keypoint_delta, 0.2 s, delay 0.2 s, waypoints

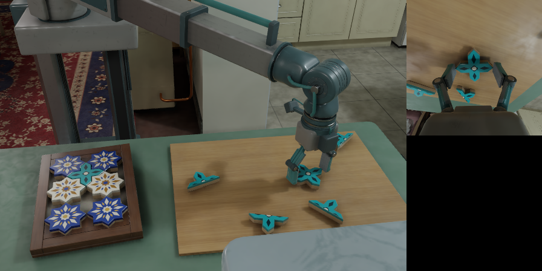R 230 607 699, 0 100 0, 89 0 45, 77. Camera 637, 0 59 81, 100 0 0

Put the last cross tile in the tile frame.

R480460500508500505492500495
